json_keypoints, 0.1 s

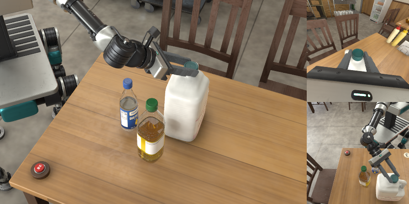R 645 559 283, 1 85 -52, 100 -2 0, 47. Camera 1453 68 1205, -59 27 -76, 39 92 2
{"arm": {"points": [643.1, 456.7, 345.5, 611.6, 559.8, 283.1, 678.1, 558.7, 283.2]}}

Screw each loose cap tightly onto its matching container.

{"arm": {"points": [637.0, 458.6, 344.5, 617.6, 563.1, 282.1, 674.1, 558.3, 282.2]}}
